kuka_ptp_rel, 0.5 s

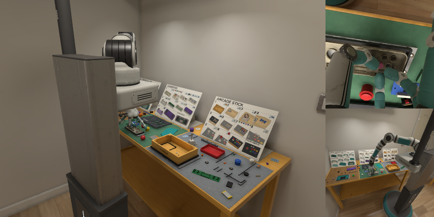R joints -50 75 79 0 26 13, 421 436 876, 0 0 -100, 79 61 0, 15, tips 0 -16 132, 109 -36 132, 9 12 132, -9 13 133, -111 -36 131. Torso joints 953. Base. Camera -382 -659 1465, 68 66 -31, 70 -72 1

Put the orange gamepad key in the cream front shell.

PTP_REL {A1 0.03, A2 -3.38, A3 2.74, A4 0.01, A5 0.65, A6 -0.04}
GRIP(15.2)
SET_index({index_x 1.9, index_y -0.9, index_z -1.9})
SET_little({little_x -1.8, little_y -0.2, little_z -1.2})
